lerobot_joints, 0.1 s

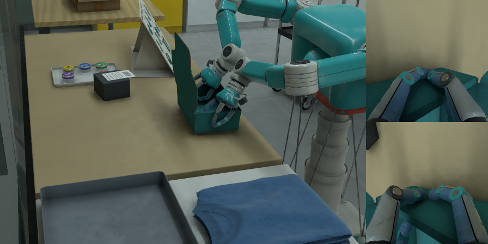R joints 104 32 -104 99 -120 75 149, 549 -105 848, 60 -22 -77, -45 69 -56, 15, tips 0 -13 120, 12 0 119, 0 16 119, -16 0 119. L joints 88 36 -87 102 -132 91 139, 547 136 845, 60 27 -75, 43 68 59, 15, tips 0 4 124, 6 0 124, 0 -24 121, -24 0 120. Torso joints 355. Base. Camera 1047 1610 1629, -23 -86 -45, -97 25 2
{"right_j1.pos": 103.7, "right_j2.pos": 31.5, "right_j3.pos": -104.4, "right_j4.pos": 99.5, "right_j5.pos": -120.3, "right_j6.pos": 75.3, "right_j7.pos": 149.4, "right_grip.pos": 12, "right_thumb_x.pos": 0.0, "right_thumb_y.pos": -12.6, "right_thumb_z.pos": 119.8, "right_index_x.pos": 12.3, "right_index_y.pos": 0.0, "right_index_z.pos": 119.3, "right_middle_x.pos": 0.0, "right_middle_y.pos": 15.8, "right_middle_z.pos": 119.3, "right_ring_x.pos": -16.4, "right_ring_y.pos": 0.0, "right_ring_z.pos": 119.2, "left_j1.pos": 87.7, "left_j2.pos": 36.2, "left_j3.pos": -86.8, "left_j4.pos": 102.1, "left_j5.pos": -131.9, "left_j6.pos": 90.6, "left_j7.pos": 139.3, "left_grip.pos": 12, "left_thumb_x.pos": 0.0, "left_thumb_y.pos": 4.3, "left_thumb_z.pos": 124.1, "left_index_x.pos": 6.0, "left_index_y.pos": 0.0, "left_index_z.pos": 124.5, "left_middle_x.pos": 0.0, "left_middle_y.pos": -24.5, "left_middle_z.pos": 120.7, "left_ring_x.pos": -24.3, "left_ring_y.pos": 0.0, "left_ring_z.pos": 120.1, "t1.pos": 354.6, "forward.pos": 0.0, "left.pos": 0.0, "turn_left.pos": 0.0}

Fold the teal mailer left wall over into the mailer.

{"right_j1.pos": 103.7, "right_j2.pos": 32.3, "right_j3.pos": -104.5, "right_j4.pos": 95.5, "right_j5.pos": -120.0, "right_j6.pos": 71.9, "right_j7.pos": 144.3, "right_grip.pos": 0, "right_thumb_x.pos": 0.0, "right_thumb_y.pos": -9.7, "right_thumb_z.pos": 118.3, "right_index_x.pos": 6.2, "right_index_y.pos": 0.0, "right_index_z.pos": 116.2, "right_middle_x.pos": 0.0, "right_middle_y.pos": 11.6, "right_middle_z.pos": 117.6, "right_ring_x.pos": -10.7, "right_ring_y.pos": 0.0, "right_ring_z.pos": 117.0, "left_j1.pos": 88.5, "left_j2.pos": 34.3, "left_j3.pos": -86.0, "left_j4.pos": 97.7, "left_j5.pos": -130.8, "left_j6.pos": 91.0, "left_j7.pos": 138.4, "left_grip.pos": 1, "left_thumb_x.pos": 0.0, "left_thumb_y.pos": -11.1, "left_thumb_z.pos": 115.2, "left_index_x.pos": -14.9, "left_index_y.pos": 0.0, "left_index_z.pos": 111.2, "left_middle_x.pos": 0.0, "left_middle_y.pos": -23.2, "left_middle_z.pos": 119.6, "left_ring_x.pos": -22.0, "left_ring_y.pos": 0.0, "left_ring_z.pos": 119.5, "t1.pos": 356.3, "forward.pos": 0.0, "left.pos": 0.0, "turn_left.pos": 0.0}
